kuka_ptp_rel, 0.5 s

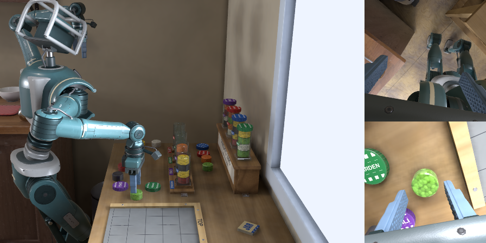R joints 84 128 -99 130 -95 76 -139, 172 -490 51, 2 1 -100, -62 -78 -2, 56. L joints 13 135 32 114 -28 103 -139, 240 258 414, 0 0 -100, 0 -100 0, 110. Torso joints 398. Base. Camera -446 -1796 761, 50 81 -31, 85 -52 2

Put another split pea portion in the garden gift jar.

R: PTP_REL {A1 -0.37, A2 -0.79, A3 -1.74, A4 -0.58, A5 -1.10, A6 -1.77, A7 0.35}
